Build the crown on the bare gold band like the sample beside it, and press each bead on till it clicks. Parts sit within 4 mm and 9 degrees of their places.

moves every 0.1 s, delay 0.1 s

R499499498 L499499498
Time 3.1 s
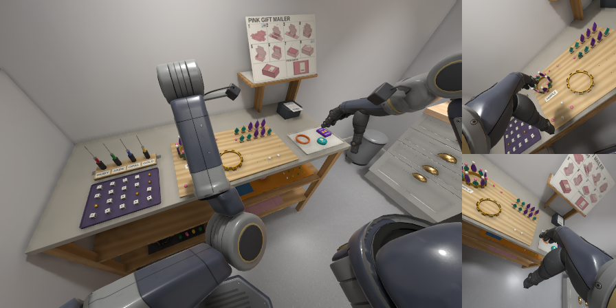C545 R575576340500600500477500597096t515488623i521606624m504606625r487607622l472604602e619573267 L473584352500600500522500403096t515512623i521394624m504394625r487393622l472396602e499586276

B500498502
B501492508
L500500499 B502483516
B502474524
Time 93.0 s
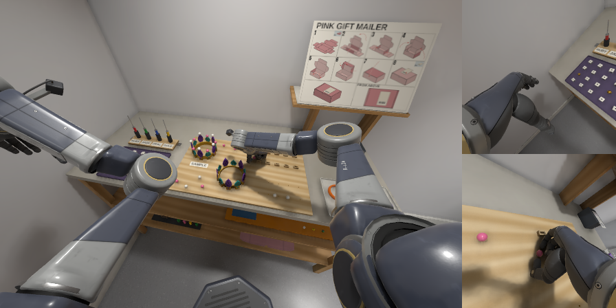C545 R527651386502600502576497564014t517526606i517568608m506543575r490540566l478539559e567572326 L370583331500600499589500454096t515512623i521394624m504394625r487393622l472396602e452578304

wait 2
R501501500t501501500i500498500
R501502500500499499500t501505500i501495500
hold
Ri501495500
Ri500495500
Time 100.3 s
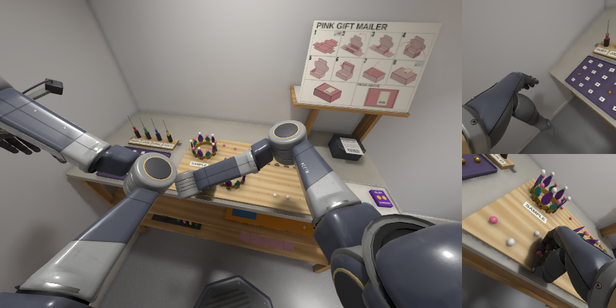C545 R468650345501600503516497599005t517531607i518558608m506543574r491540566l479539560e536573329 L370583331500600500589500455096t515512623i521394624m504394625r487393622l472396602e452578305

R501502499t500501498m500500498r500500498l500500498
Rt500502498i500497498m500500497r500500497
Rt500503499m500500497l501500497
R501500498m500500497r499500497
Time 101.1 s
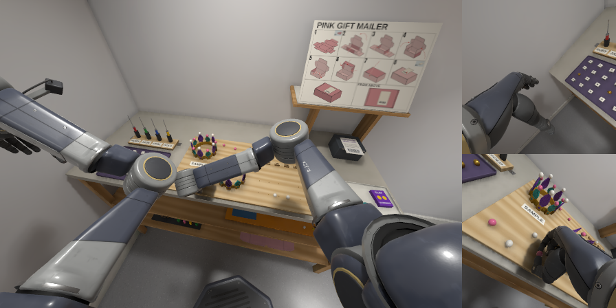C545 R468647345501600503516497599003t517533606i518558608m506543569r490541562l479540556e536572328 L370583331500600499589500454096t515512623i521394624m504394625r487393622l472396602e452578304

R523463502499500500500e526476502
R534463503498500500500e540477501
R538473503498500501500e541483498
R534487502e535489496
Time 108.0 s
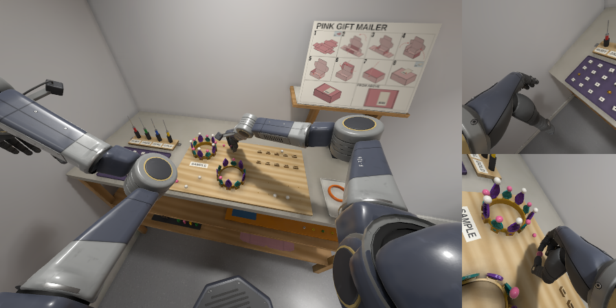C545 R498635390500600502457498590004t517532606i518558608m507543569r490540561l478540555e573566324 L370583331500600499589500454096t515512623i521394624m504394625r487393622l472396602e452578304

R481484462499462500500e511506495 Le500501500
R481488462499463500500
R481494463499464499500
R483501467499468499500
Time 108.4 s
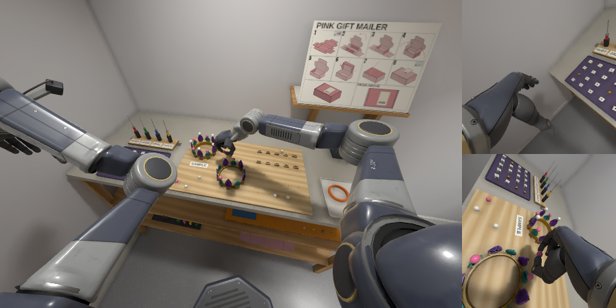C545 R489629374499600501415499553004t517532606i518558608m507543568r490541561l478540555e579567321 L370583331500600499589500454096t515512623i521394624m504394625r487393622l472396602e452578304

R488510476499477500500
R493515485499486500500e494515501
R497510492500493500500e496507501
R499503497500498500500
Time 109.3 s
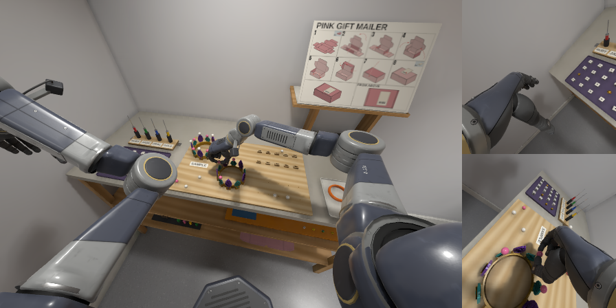C545 R485634365500600500403500524004t517532606i518558608m507543568r490541561l478540555e577575322 L370583331500600499589500454096t515512623i521394624m504394625r487393622l472396602e452578304

R500505498
R500505499
R500504499
R500504499
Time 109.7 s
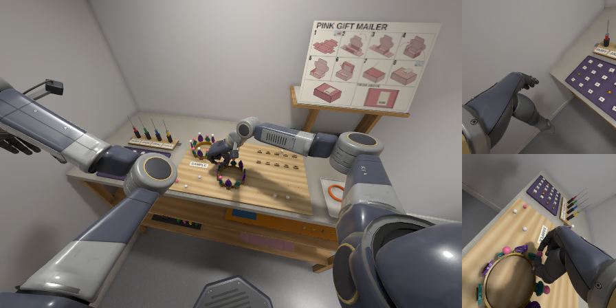C545 R485636365500600500403500525004t517532606i518558608m507543568r490541561l478540555e577577321 L370583331500600499589500454096t515512623i521394624m504394625r487393622l472396602e452578304

R500504499
R500504499
hold
hold
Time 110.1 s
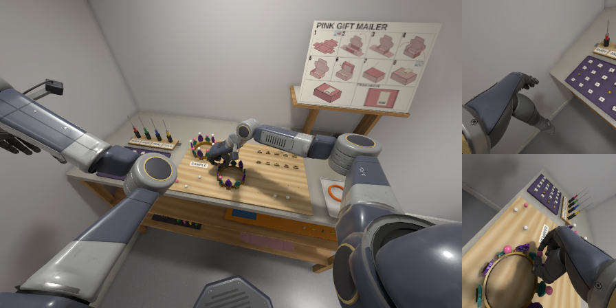C545 R484638365500600500403500525004t517532606i518558608m507543568r490541561l478540555e577578321 L370583331500600499589500454096t515512623i521394624m504394625r487393622l472396602e452578304

hold
Ri500499500
R500499499i500501500
R500498499t500498500i500502500
Rt500496501i500503500
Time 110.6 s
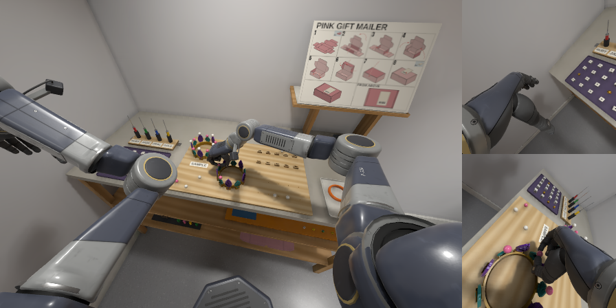C545 R484638365500600500403500525004t517532606i518559608m507543568r490541561l478540555e577578321 L370583331500600499589500454096t515512623i521394624m504394625r487393622l472396602e452578304

Rt500495502i500504500
R500497498t500495500i499507500m500500502r500500502l500500501
R500491498t500498500m500500504l500500502
R501484500500501500500t500499499m500500504
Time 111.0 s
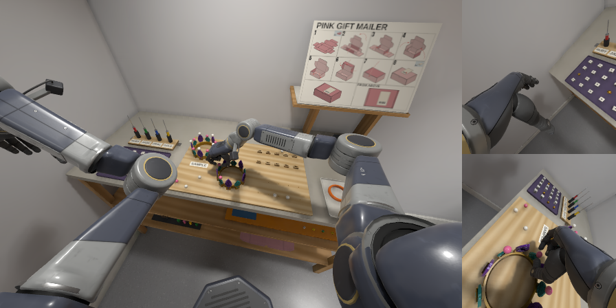C545 R484637364500600500403500525013t517526607i518565608m507543569r490541562l478540555e577577321 L370583331500600499589500454096t515512623i521394624m504394625r487393622l472396602e452578304

R501482507500505500500m500500503r500500502l500500502e499488502
R501483515500511501500m500500502r500500502e496484504
R502489527500520501500l500500502
R504495537501528501500r500500502
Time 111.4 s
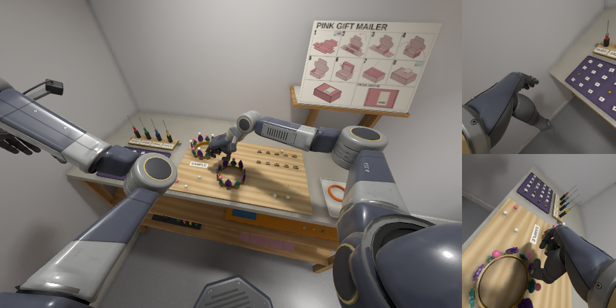C545 R485630370499600500407499536014t517526606i517567608m507543573r490541564l478540558e577572322 L370583331500600499589500454096t515512623i521394624m504394625r487393622l472396602e452578304

R504501544501533501500l501500501
R504506546501534501500r500499501l501499501e475488510
R504510547501534500500
R504514546502535500500
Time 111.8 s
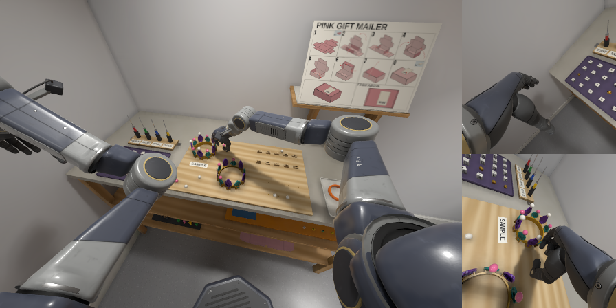C545 R487632389498600501435498576014t517526606i517567608m507543574r490540566l479539559e571567325 L370583331500600499589500455096t515512623i521394624m504394625r487393622l472396602e452578304

R504521543502533500500
R504526539502530500500
R503526527501521500500e462515504
R502523514501511500500
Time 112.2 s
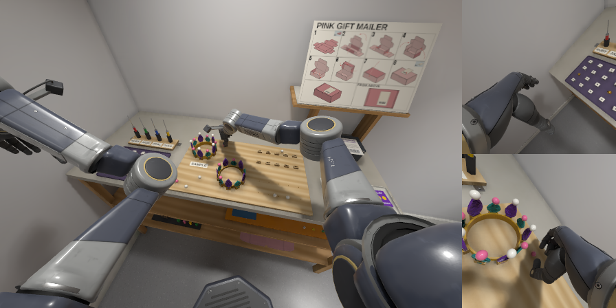C545 R489641407499600502476497597014t517526606i517567608m507543574r490540566l479539560e555569329 L370583330500600499589500455096t515512623i521394624m504394625r487393622l472396602e452578304

R501513504
R501505499501502499500
hold
hold
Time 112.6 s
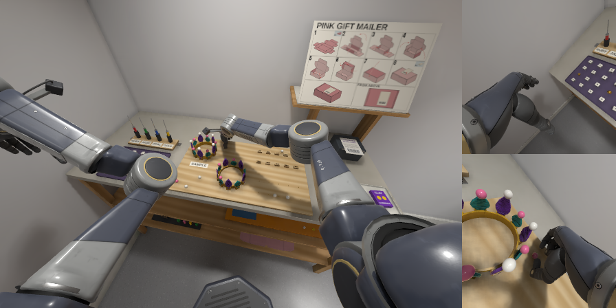C545 R489646410500600503482497598014t517526606i517567608m507543574r490540566l479539560e549573329 L370583330500600499589500454096t515512623i521394624m504394625r487393622l472396602e452578304

R500506499t500504500i500496500
R500512499t500505500i500495500
R500512499500499501500i501495500
R501508499t500503500i501495500
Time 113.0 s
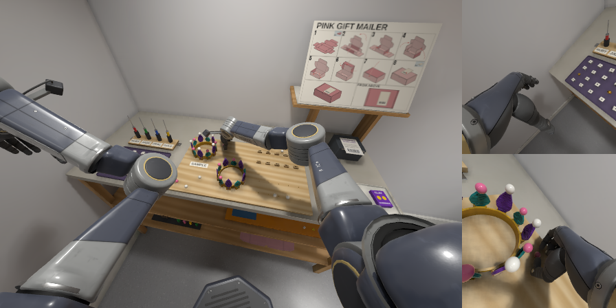C545 R489650410500600503482497598009t517530606i518564608m507543574r490540566l479539560e548574329 L370583330500600499589500455096t515512623i521394624m504394625r487393622l472396602e452578304

R501503499i501495500
R501501498t500502500i500495500
Rt500503500i500495500
Rt500500499i500498499
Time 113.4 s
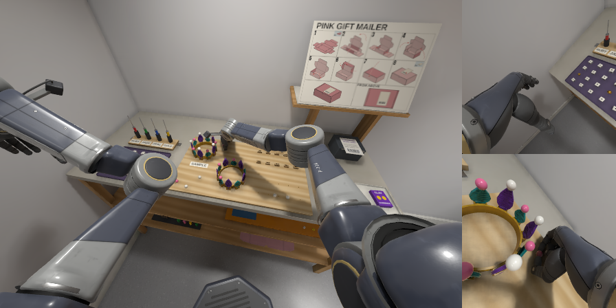C545 R489651410499600504482496598004t517532606i518559608m507543574r490540566l479539560e547576329 L370583331500600499589500454096t515512623i521394624m504394625r487393622l472396602e452578304

Rm500500498r500501498l500501498
Rm500500497r500500497l500500497
Rt500502500i500497499
R500499498m500500497r500500497l500500498
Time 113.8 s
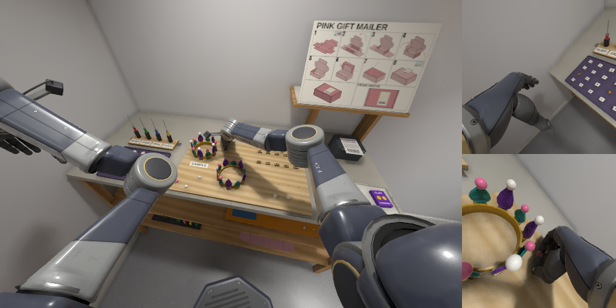C545 R489651410499600503482496598005t517531606i518559608m507543572r490540564l479539557e548576329 L370583331500600499589500454096t515512623i521394624m504394625r487393622l472396602e452578304

R500494498
R501487497500501500500
R505481490500505500500
R509478480500510500500e515478501
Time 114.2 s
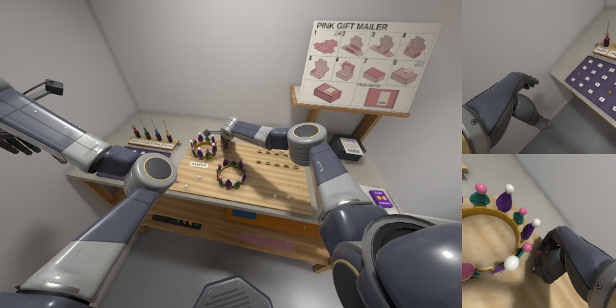C545 R489648409499600503483497599004t517532607i518558608m507543569r490540561l478540556e548575328 L370583330500600499589500454096t515512623i521394624m504394625r487393622l472396602e452578304

R516475467499517500500e520470500
R522472455499524500500e520467498
R525473448499528500500e518470496
R526476446498529500500e514475495
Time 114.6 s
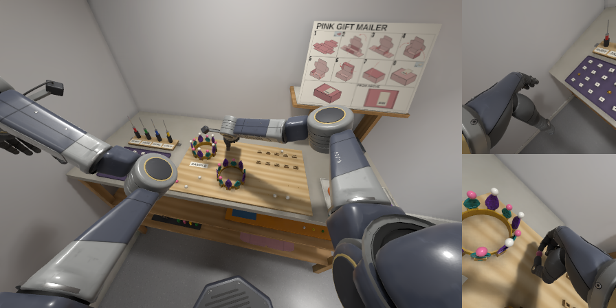C545 R496637394500600503512497599004t517532607i518558608m507543569r490540561l478540556e558562328 L370583330500600499589500454096t515512623i521394624m504394625r487393622l472396602e452578304

R527478445498530500500e510478495
R527483444498530500500e509483495
R526492447498529500500e506492497
R523501453498526500500e504499499
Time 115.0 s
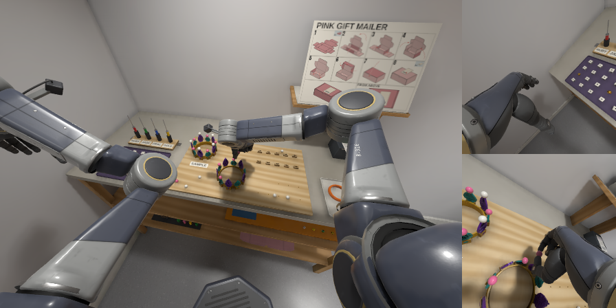C545 R508628371499600502553499585004t517532607i518558608m507543569r490540561l478540556e564551326 L370583331500600499589500455096t515512623i521394624m504394625r487393622l472396602e452578304

R516510467498518500500e500505501
R508516481498509500500
R503512492
R500505497499501500500
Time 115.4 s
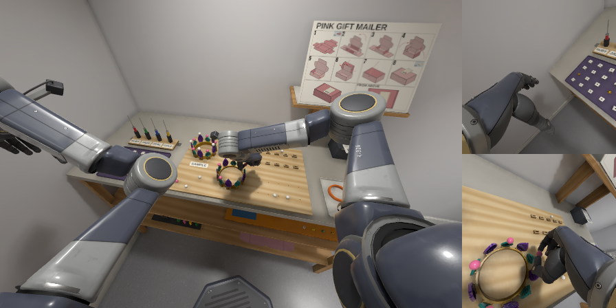C545 R514633359499600500571500571004t517532607i518558608m507543569r490540561l478540556e566553325 L370583331500600499589500455096t515512623i521394624m504394625r487393622l472396602e452578304

hold
hold
hold
R500501499
R500504499
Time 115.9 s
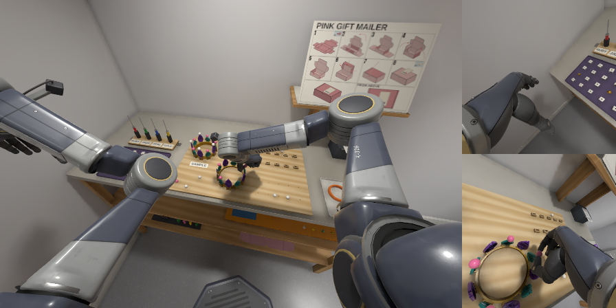C545 R514634359499600500571500570004t517532607i518558608m507543569r490540561l478540556e566554326 L370583331500600499589500454096t515512623i521394624m504394625r487393622l472396602e452578304

R500505498
R500505498
R500505499
R501504499
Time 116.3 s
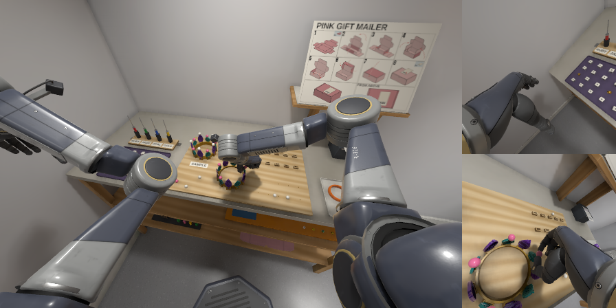C545 R513636358499600500571501570004t517532607i518558608m507543569r490540561l478540556e565555326 L370583331500600499589500454096t515512623i521394624m504394625r487393622l472396602e452578304

R501503499
R500503499
R500503499
R500501499
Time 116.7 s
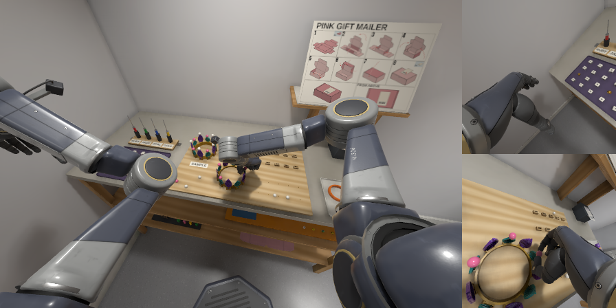C545 R514638358499600500571501570004t517532607i518558608m507543569r490540561l478540556e565556326 L370583331500600499589500454096t515512623i521394624m504394625r487393622l472396602e452578304

hold
hold
Rt500501499i500498500
R500499499i500499500
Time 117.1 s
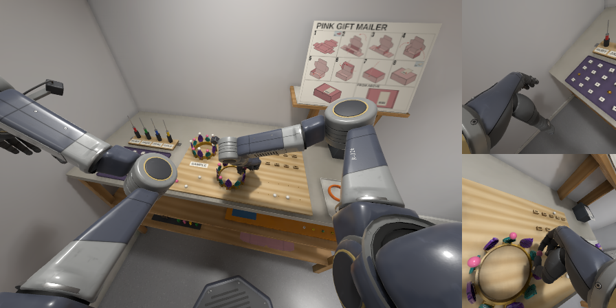C545 R514638358499600500571500570003t517532606i518558608m507543569r490540561l478540556e565557326 L370583331500600499589500455096t515512623i521394624m504394625r487393622l472396602e452578304

R500498499t500499500i500501500
Rt500497500i500502499
Rt500496500i500503499
R501497499t500495501i500505500
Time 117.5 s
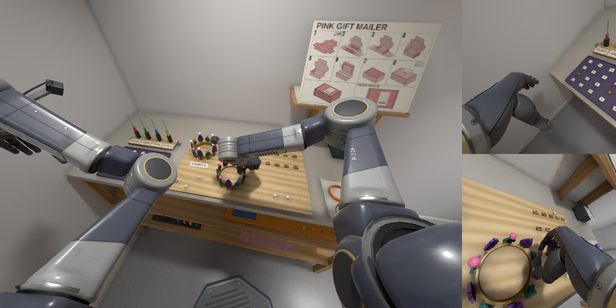C545 R513638358499600500571501570006t517531606i518560608m507543569r490540561l478540556e565556326 L370583331500600499589500454096t515512623i521394624m504394625r487393622l472396602e452578304

R501491499t500496500i499507500m500500502r500500502l500500502
R499484499m500500504
R491481498500496499500l501499502e493489500
R479482497500491499500m500500503r500500502l500500502e487487501
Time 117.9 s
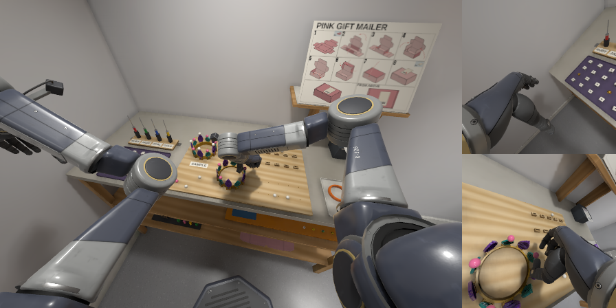C545 R513633358500600500571500571014t517526606i517567608m507543572r490540563l478539558e566555326 L370583331500600499589500454096t515512623i521394624m504394625r487393622l472396602e452578304

R462488495501484500500e477495504
R448496494501477500500r500500502l500500501e470502506
R441503494501474500500e465506506
R439508494501473500500e462507504
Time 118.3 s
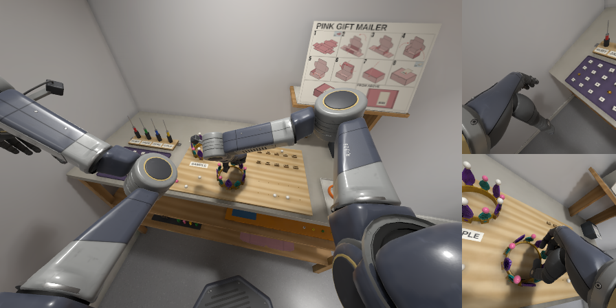C545 R495630357500600501549499587014t518526606i517568608m507543574r490540565l478539559e557552327 L370583331500600499589500455096t515512623i521394624m504394625r487393622l472396602e452578304

R438511493501472500500e464512503
R438513493501472500500e463513501
R439514493501473500500e464513499
R441516494501474501500e468518498
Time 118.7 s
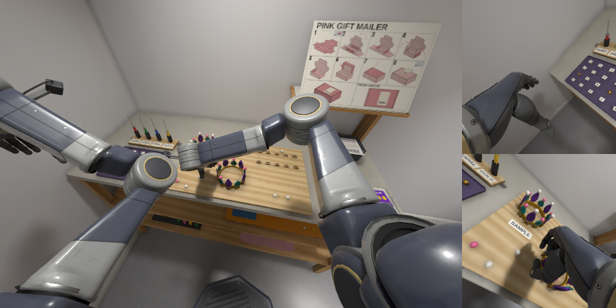C545 R468635354501600502509498600014t518526606i517568608m507543574r490540566l479539559e541555328 L370583331500600499589500455096t515512623i521394624m504394625r487393622l472396602e452578304

R443518494501475501500e469518496
R448519495501476501500e472519495
R461517496501481501500e478517495
R475515497501488501500e485513496
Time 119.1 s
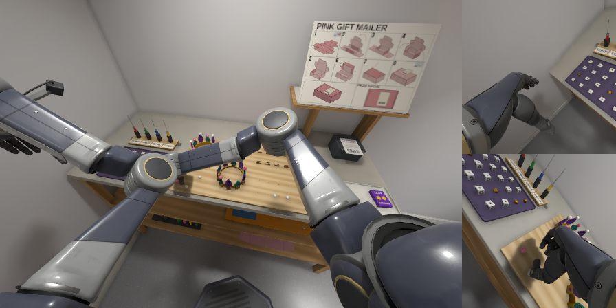C545 R444643352500600503472498596014t518526606i517568608m507543574r490540566l479539559e527563327 L370583331500600499589500455096t515512623i521394624m504394625r487393622l472396602e452579304

R489509498501495501500
hold
R501500499500500501500
hold
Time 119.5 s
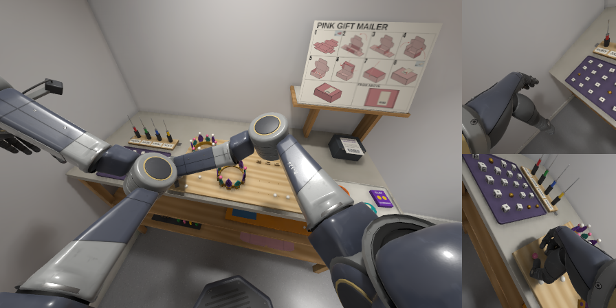C545 R439646352499600503465496594014t518526606i517568608m507543574r490540566l479539559e522566326 L370583331500600499589500454096t515512623i521394624m504394625r487393622l472396602e452578304

hold
Re504513501
Re511527502
Re511534500
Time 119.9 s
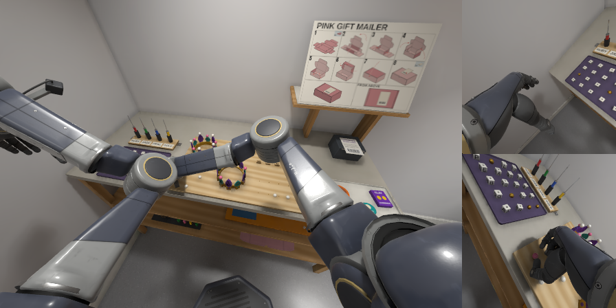C545 R439646352499600503465497594014t518526606i517568608m507543574r490540566l479539559e523568326 L370583331500600499589500455096t515512623i521394624m504394625r487393622l472396602e452578304

R501499500e509536497
Re506533495
Re505533493
Re503533491
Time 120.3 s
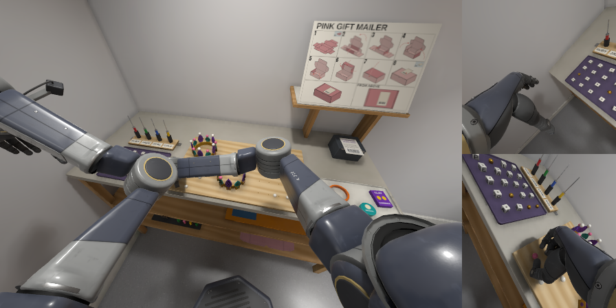C545 R439646352499600503465497594014t518526606i517568608m507543574r490540566l479539559e527583325 L370583331500600499589500454096t515512623i521394624m504394625r487393622l472396602e452578304

Re502532489
Re500531487
Re498529486
Re497528484
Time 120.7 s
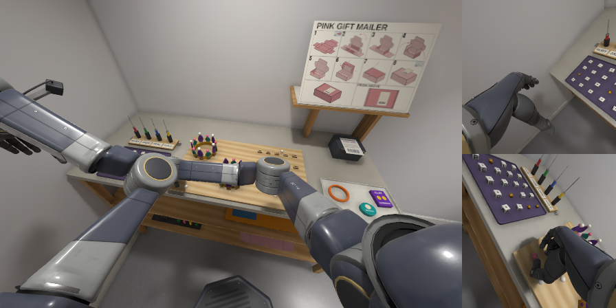C545 R439646352499600503465497594014t518526606i517568608m507543574r490540566l479539559e528597320 L370583331500600499589500454096t515512623i521394624m504394625r487393622l472396602e452578304

Re495526483
Re494524482
R501499499e493522481
R501501499t500505500i501495500e493519482
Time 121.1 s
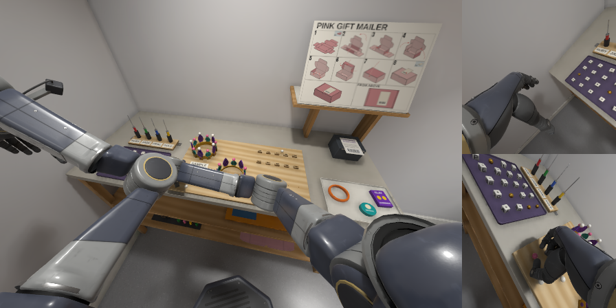C545 R439646352499600503465497594014t518526606i517568608m507543574r490540566l479539559e526608313 L370583331500600499589500455096t515512623i521394624m504394625r487393622l472396602e452578304

R501507499e496513487
R501513499i501495500
R501511500t500502500i500495500
R501508500i500495500
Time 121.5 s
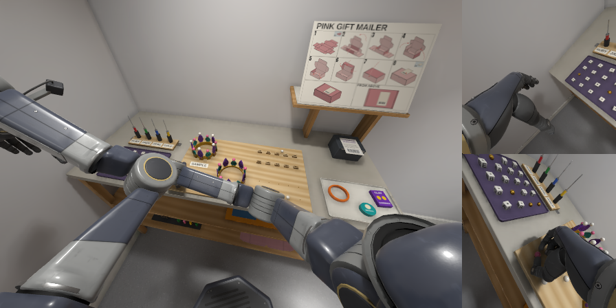C545 R439650352499600503465497594007t518531606i518562608m507543574r490540566l479539559e524615307 L370583331500600499589500454096t515512623i521394624m504394625r487393622l472396602e452578304

R501503500t500502500i500495500
R501501499t500503500i501495500
Rt500499500i500499500
R501502499t500501499i500499499m500500498r500500499l500500499
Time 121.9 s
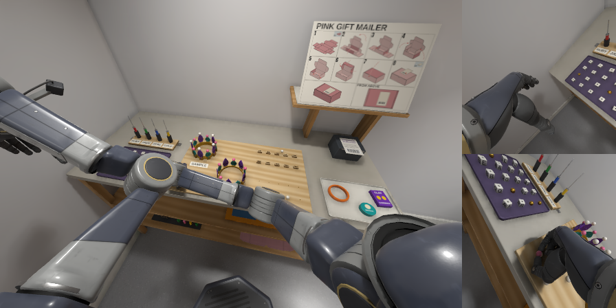C545 R439651353499600503465496594004t517532606i518558608m507543574r490540566l479539559e525615307 L370583331500600499589500454096t515512623i521394624m504394625r487393622l472396602e452578304

Rm500500497r500500497l500500498
Rt500503499i500498499l501500497
Rt500502500m500500497r500500497
R501499499
R501493499r499501498l500501499
